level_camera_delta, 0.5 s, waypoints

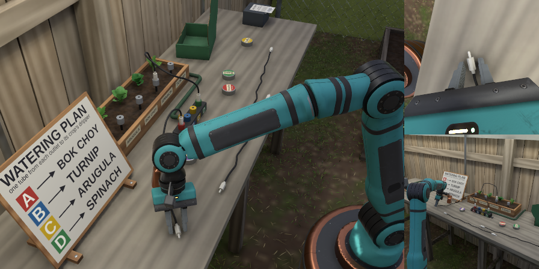R -65 913 711, 7 95 -30, -98 1 -22, 28. Camera 1778, 0 64 77, 100 0 0

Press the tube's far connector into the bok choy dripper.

R500502500500500500472
